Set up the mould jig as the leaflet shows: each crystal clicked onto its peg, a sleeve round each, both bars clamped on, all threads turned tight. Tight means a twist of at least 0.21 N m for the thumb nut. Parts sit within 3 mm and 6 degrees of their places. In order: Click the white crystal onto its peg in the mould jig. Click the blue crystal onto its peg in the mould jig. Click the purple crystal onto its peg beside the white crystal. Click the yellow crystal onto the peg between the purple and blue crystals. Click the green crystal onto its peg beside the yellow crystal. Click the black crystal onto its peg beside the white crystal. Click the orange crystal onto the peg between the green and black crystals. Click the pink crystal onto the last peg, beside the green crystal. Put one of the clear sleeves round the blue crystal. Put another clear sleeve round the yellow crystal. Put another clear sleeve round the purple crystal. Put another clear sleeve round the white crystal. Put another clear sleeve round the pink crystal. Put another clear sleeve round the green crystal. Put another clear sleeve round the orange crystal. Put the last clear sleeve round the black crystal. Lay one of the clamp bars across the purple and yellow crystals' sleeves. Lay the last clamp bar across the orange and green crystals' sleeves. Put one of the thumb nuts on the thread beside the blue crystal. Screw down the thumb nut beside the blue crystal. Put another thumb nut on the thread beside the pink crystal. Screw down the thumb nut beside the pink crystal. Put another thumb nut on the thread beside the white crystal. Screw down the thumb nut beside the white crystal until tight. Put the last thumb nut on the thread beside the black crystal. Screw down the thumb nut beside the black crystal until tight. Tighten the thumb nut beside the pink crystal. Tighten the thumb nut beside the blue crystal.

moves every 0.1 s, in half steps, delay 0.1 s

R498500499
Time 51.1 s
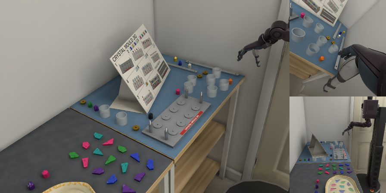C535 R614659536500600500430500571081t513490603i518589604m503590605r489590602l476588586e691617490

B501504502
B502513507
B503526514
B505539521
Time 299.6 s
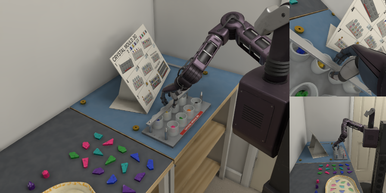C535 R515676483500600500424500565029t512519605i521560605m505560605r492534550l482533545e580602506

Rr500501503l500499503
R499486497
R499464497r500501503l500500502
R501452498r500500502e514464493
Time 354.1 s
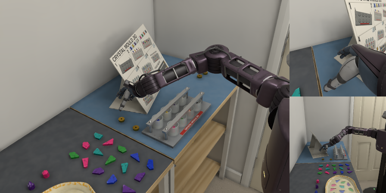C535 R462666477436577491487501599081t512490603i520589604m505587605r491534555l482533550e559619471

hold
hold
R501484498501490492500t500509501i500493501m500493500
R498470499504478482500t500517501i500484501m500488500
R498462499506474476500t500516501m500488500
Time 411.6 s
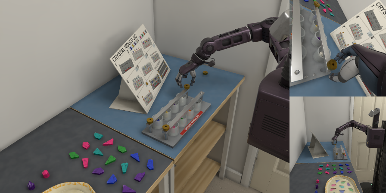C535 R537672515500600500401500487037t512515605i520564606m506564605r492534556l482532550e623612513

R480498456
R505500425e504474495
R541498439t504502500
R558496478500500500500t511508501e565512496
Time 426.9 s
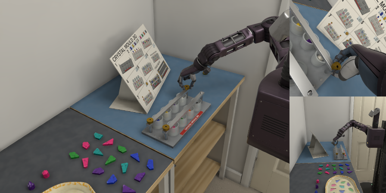C535 R538674511500600500405500532018t511525604i521553605m506557606r491536547l482536543e624611513

hold
hold
R502498505501520498500
R502498505501534498500
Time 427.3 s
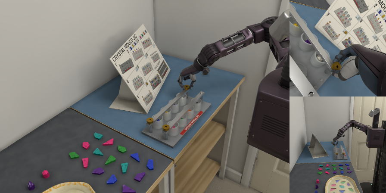C535 R538674511500600499406500535018t512525604i521553605m506557605r491536547l482536543e624611513

R502498505502542501500
R504498506502542501500
R504498506503544499500
R504498506501542498500
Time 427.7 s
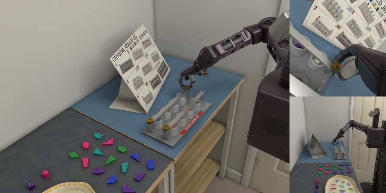C535 R537674511499600499419500559018t512524604i521552605m506557605r491536547l482536543e621611514

R506498507501542498500
R506498505500542500500t510526489
R503500499500496500500
hold
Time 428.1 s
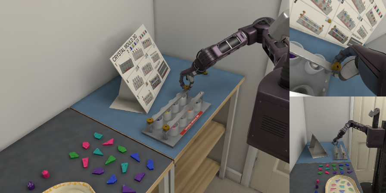C535 R537674511499600499436500577018t510524604i521551605m507558605r491536547l482536543e616611514

R504498502
hold
hold
R501498498500500500500
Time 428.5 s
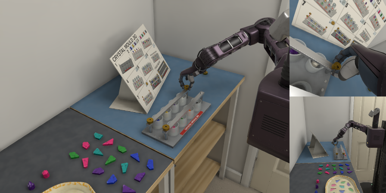C535 R537674511499600499428500570018t512524604i521552605m506558605r491536547l482536543e618612514

hold
Rt510526489m498482492
hold
R499498497500500500500
hold
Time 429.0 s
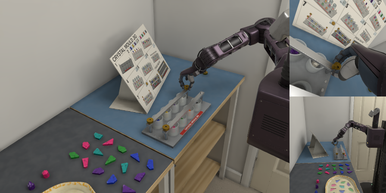C535 R537674510499600499428500569018t512524604i520551605m504558605r491536547l482536543e618612514

hold
Rt494516493i498490497m501485495
Rt493507497
R509498495t493508497i499490496m501487495
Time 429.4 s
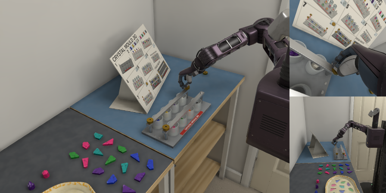C535 R536674511499600498427500569000t523543598i519547604m504553604r491536547l482536543e617612514

Rt494508496i499489496m500485494
hold
Rt494505497i498491497m500487495
Rt493491502i499502500m500496497r500500502l501499503
Rt491476505i500513501m501506499r500497505l501498505
Rt490470506i501517502m500510500r500498507l501498506
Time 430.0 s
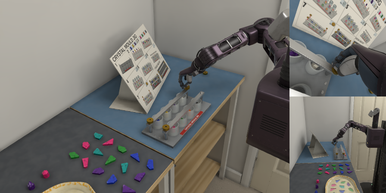C535 R536674511499600499428500569000t523543597i519549605m505554605r491536548l482535544e617612514

Rt488467506i501514501m500510500l500499502
Rt487472503r500500504l500500501
Rt496492500m500502500r500500502l500500501
Rt501502500
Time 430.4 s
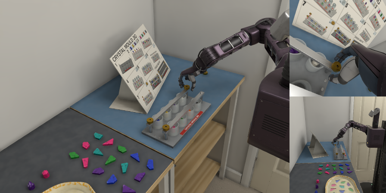C535 R537674511499600498428500569043t510509604i520564606m505565605r491534555l482533548e618612514

Rm500499500
Rt502505501i500499499l500500501
hold
hold
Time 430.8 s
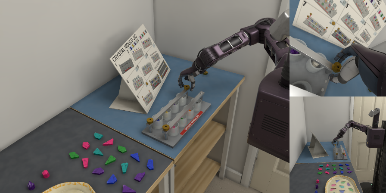C535 R537674510499600498428501569038t512514604i520564606m505564605r491534555l482533549e618612514

R506474507503502499500
R514454522
R531458549500500500500
R543478574500496500500
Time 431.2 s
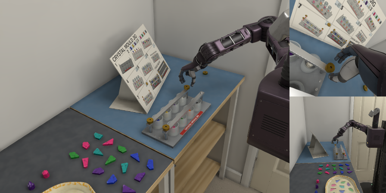C535 R539668514500600500428500570037t513515604i520564605m505564605r491534555l482533550e620610513

R553490592500494500500
R554496594e559510491
R552498594503496499500e548506491
R551498591503494499500
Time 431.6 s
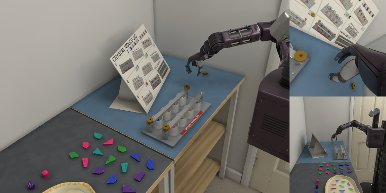C535 R550666533500600499426500568037t513515605i520564605m505564605r491534555l482533550e633612512

R553500592
R555500593500496500500
R553502592502494501500
R552506589503494499500
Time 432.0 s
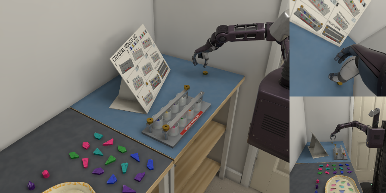C535 R561666553500600499424500565037t513515605i520564605m505564605r491534555l482533550e640615511

R547524580503496499500
R538540567503496499500
R525550542503496499500
R511546518e489514504
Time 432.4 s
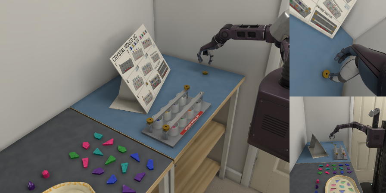C535 R570672569500600500422500562037t513515605i520564605m505564605r491534555l482533550e639618511

R505530504e495506502
hold
hold
hold
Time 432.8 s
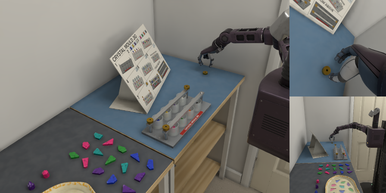C535 R571678570500600501421500562037t513515605i520564605m505564605r491534555l482533550e638620512

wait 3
R497496497
hold
R499498497500498500500
hold
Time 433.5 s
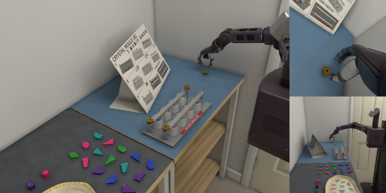C535 R571678570500600501421500562037t513515605i520564605m505564605r491534555l482533550e637620512

R499498497
R499506497
R502518496
R502534496
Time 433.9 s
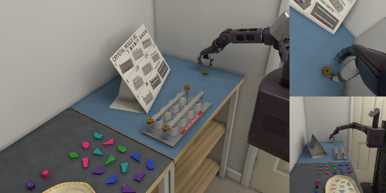C535 R571679570500600500421500561037t513515605i520564605m505564605r491534555l482533550e637620512

R502544496
R501544498
R501536498
R500522496500500500500
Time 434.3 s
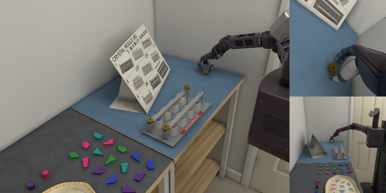C535 R571687570500600500421500561037t513515605i520564605m505564605r491534555l482533550e636624512

R500510496
hold
R501498498
Rt500504500i500496500m500495500
hold
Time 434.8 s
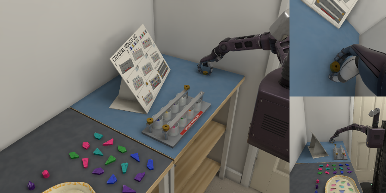C535 R571690570500600500421500561037t513515605i520564605m505564605r491534555l482533550e636625513

Rt500504500i500496500
Rt500504500i500496500m500495500
Rt500504500i500496500m500495500
Rt500504500i500496500
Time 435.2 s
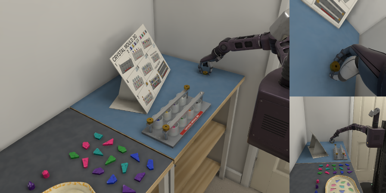C535 R571690570500600500421500561026t513519605i520558605m505558605r491534555l482533550e636625513

Rt500505500i500496500m500495500
Rt500501500i499500500m500499500
Rt500506499i499498500m500498499
Rt501511497i499497499m500496498r500500497l500500498
Rt501513496i500495498m500495497l501500498
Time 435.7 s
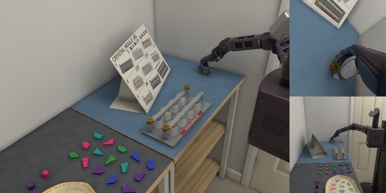C535 R571690570500600500421500561023t513520605i520557605m505555606r491534555l482533550e636625513

Rm500494498
Rt500512497i500493499m500493498r500500498l501501498
Ri499493499r500500498l500500498
Rr500500498
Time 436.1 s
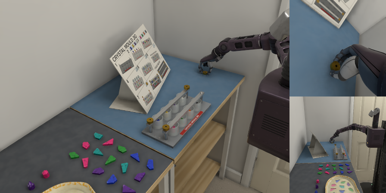C535 R571690570500600500421500561021t513522604i520556605m505555605r492534552l482533547e636625513

Rr500500498l500500498
hold
R500482496500494500500t501513497i499495498r500500498l500501498
R499454493500486500500
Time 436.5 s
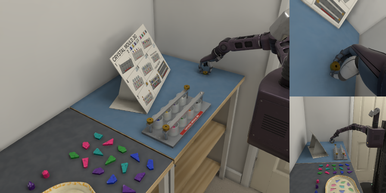C535 R571689570500600500420500561021t513522604i520555605m505555605r492534550l482534545e636625513

R494426484500478500500
R490408469500470500500r500501498l500501499e519468491
R486412448500468500500
R481426426500466500500
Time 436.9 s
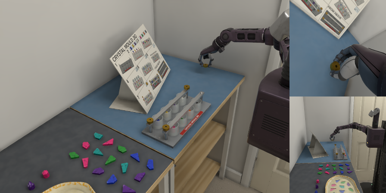C535 R570674566500600500411500546021t513522604i520556605m505555605r492534548l482535544e639621512

R476450408498466499500
R475472399498466499500
R473488394500466500500r500501499
R471496393500466500500
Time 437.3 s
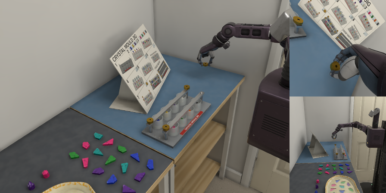C535 R565665547500600501403500524021t513522604i520556605m505555605r492535547l482535543e644618510

R470500390498466499500
R470500390497466501500e498492499
R470500390497466501500e497492501
R470500390498464499500
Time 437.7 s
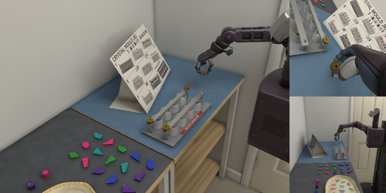C535 R559665525500600501400500499021t513522604i520556605m505555605r492536547l482535543e646618509

R471502393498466499500
R473502398498468499500
R479508420497476501500
R487520450497484501500
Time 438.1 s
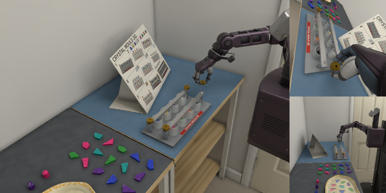C535 R554665505500600501403500476021t513522604i520556605m505555605r492536547l482535543e643617510

R494524475
R498514490500498500500
R499504497
hold
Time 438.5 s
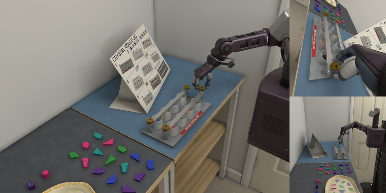C535 R553669500500600500404500472021t513522604i520556605m505555605r492536547l482535543e640618511

hold
hold
Rt502512497m499492497
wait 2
R498506499
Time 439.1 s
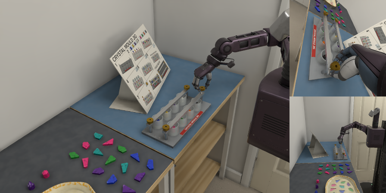C535 R553669500500600500404500472021t513522604i520556605m505555605r492536547l482535543e640618511

R498512499
R499514497
R499512497t499513497i500495499m501494497
hold
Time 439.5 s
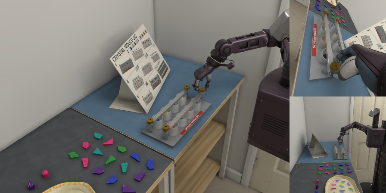C535 R553671500500600500404500472021t514522605i520556605m504554605r492536547l482535543e640618511

hold
hold
R501502498
R501504498
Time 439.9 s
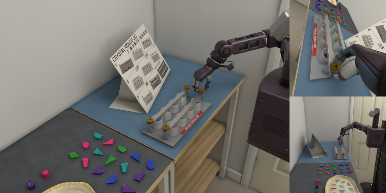C535 R553672500500600500404500472021t513522605i520555605m506555605r492536547l482535543e640619511

hold
Rt501509498i499496499m499494498
Rt500503500i500498500m500498500
Rt500499500i500501500m500501500
Rt500497500i500503500m500503500
Rt500495500i500505500m500505500
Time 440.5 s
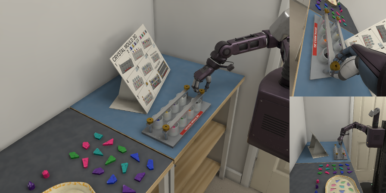C535 R553673500500600500404500472024t513521605i521557605m506557606r492536547l482535543e640619511

Rt500493500i499507500m500507500r500500503l500499503
Rt500495500i499505500r500499503
Rm500503500r500498506l500499503
Rr500499504
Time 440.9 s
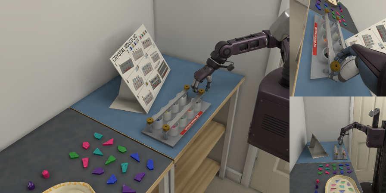C535 R553673501500600500404500472036t512515605i520564605m506564606r492535549l481534546e640619511

Rr500500503l501498503
Rr500500503
R499500497r500500502
Rl500500502
Rr500500501
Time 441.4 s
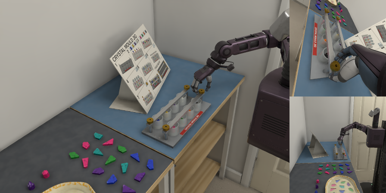C535 R553673500500600500404500472037t512515605i520564605m506564606r492534554l482532549e640619511

hold
hold
R493498516e493492501
R486496531
R474496519
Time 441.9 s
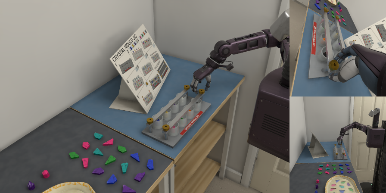C535 R552673503500600500404500472037t512515605i520564605m506564606r492534555l482533550e639618511

R470500493
R488500453
R517498429
R547498449t505502500
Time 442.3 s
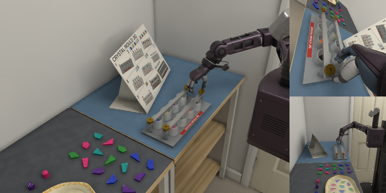C535 R549673500500600500404500471042t505510604i520564605m506564606r492534555l482533550e635617512

R560498490t509508500
R533500543t503504500
R494500572t500501500
R453502551m498494499e457488513
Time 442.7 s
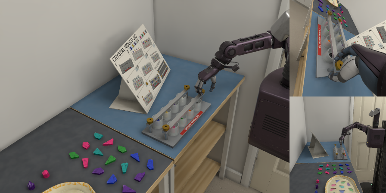C535 R556672500499600500404499471041t513515604i520566606m507572607r492534555l482533550e644619510

R439502508i498494500m499493499
R464500453m500498500
R506498424i500499500
R546498446m500501500
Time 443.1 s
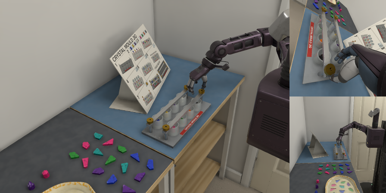C535 R548673500500600500404500471040t505511604i519563606m505563605r492534555l482533550e635617512

R562496489t510508501
R533498543t504504500
R492500571t501501500
R453504551m498493499e450488515
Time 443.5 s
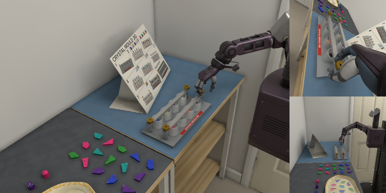C535 R557672500499600500404499471040t514516605i520565606m507572606r492534555l482533550e644619510

R439504510m499493499
R464500453i499497500m500498500
R506498424i500499500
R546496446m500501500
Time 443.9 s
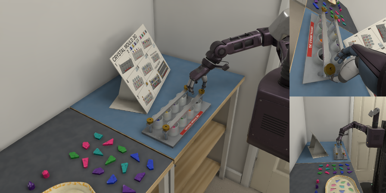C535 R549673500500600500404500471040t506511604i520564606m505563605r492534555l482533550e635617512

R560496490t509508500
R533500543t503504500
R494502572t500501500
R455504552e452490514
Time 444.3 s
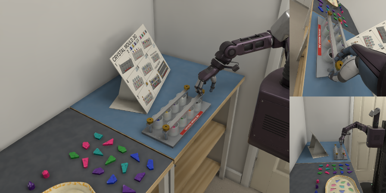C535 R556672500499600500404499471040t514516605i521565606m507571606r492534555l482533550e644619510

R439504508m499493499e438482516
R464498453m500498500
R506496424
R546498446m500501500
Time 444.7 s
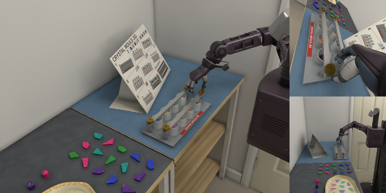C535 R549673500500600500404500471040t505511604i520564606m505563605r492534555l482533550e635616512

R560498490t509508500
R532500545t503503500
R493500574t501501500
R453502551m499494499
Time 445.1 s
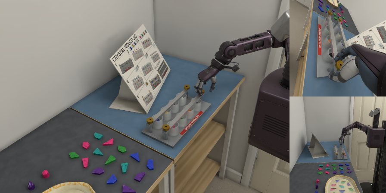C535 R556672500499600500404499471041t513515604i521565606m507571606r492534555l482533550e644618510

R439502508m499493499e438484516
R467500452m500498500e464482508
R506498424e505488498
R546498446m500501500
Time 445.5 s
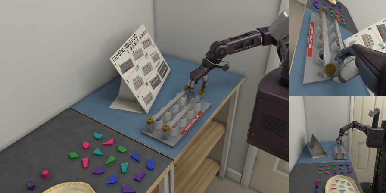C535 R549673500500600500404500471040t506511604i520564606m505563605r492534555l482533550e635616512

R560496490t508508500
R532498545t502503500
R493502574
R452502553
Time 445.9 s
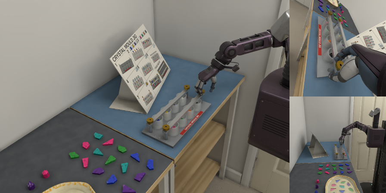C535 R557672500499600500404499471040t513515604i521565606m507572606r492534555l482533550e644617510

R439504508m499493499
R464500453m500498500e464480508
R506498424
R546496446m500501500
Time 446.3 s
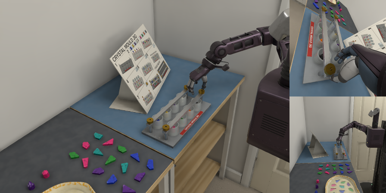C535 R548673500500600500404500471040t506511604i520564606m505563605r492534555l482533550e635615512

R560496488t509508500
R535500544t503504500
R493502574t501501500
R452502553m499494499
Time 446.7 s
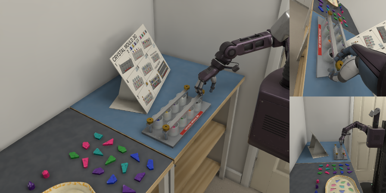C535 R557673500499600500404499471040t513516604i521565606m507572606r492534555l482533550e644617510

R439502510t499499500m499493499
R464500453m500498500e459482508
R506498424
R546498446
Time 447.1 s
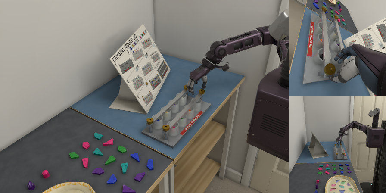C535 R548673500500600500404500471040t506511604i520564606m505563605r492534555l482533550e635615512

R562498489t510508500
R533500543t504504500
R492500571t501501500
R452502553
